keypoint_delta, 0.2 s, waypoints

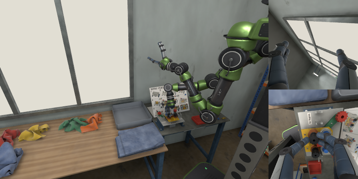R 304 780 1046, 0 100 2, -27 -2 96, 20, tips 0 -18 145, 12 17 146, -12 19 147. L 146 235 1065, -58 -62 53, -46 79 41, 126, tips 0 75 145, 12 -74 147, -12 -74 147. Base. Camera 924, 0 45 89, 100 1 0

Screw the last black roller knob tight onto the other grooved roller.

R500505501493500514506500486t500506498i500497499m500493498 L500500500i500500500m500500500
